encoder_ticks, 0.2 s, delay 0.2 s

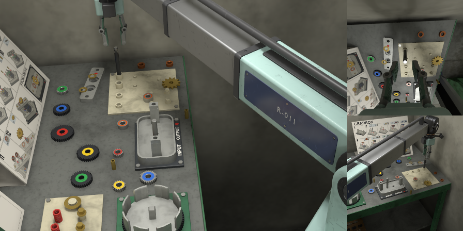R joints 22 91 223 213 0 -91 30, 878 -340 137, 0 0 -100, -80 -61 0, 35. Torso joints 715. Base. Camera -43 654 934, 47 -63 -62, -83 -56 -5
2302,3086,223,213,2049,1009,2394,35,715,0,0,2048

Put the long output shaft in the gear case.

2302,3072,223,212,2049,1025,2394,35,715,0,0,2048
